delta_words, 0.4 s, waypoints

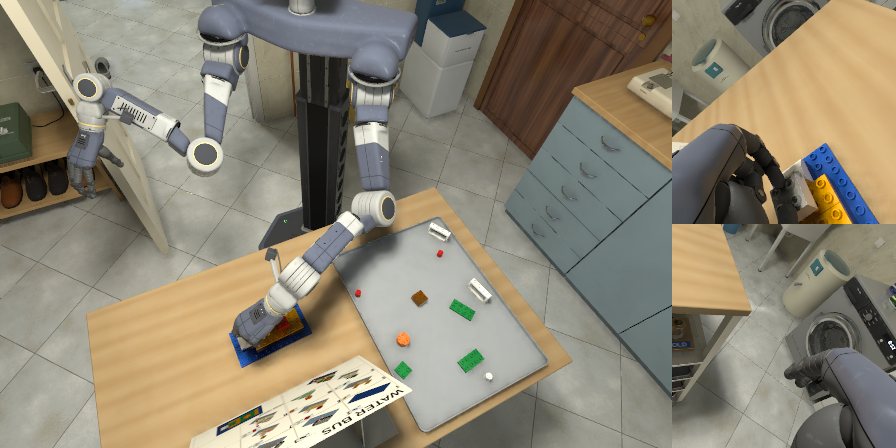R -594 804 700, 0 100 0, -36 0 -93, 96, tips 15 -12 123, 21 106 124, 4 106 125, -13 107 122, -28 104 102. L -157 919 324, 0 100 -1, 89 1 45, 7, tips 18 -31 106, 18 -63 108, 6 -44 66, -10 -42 58, -21 -41 53. Base. Camera 1845, 3 82 58, 100 -4 0

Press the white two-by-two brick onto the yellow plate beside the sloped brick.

R right 0 L left 2 down 10 near 1 tipaway 0 close 7t500498499i500502498m500500500r500500500l500500500 B501499500
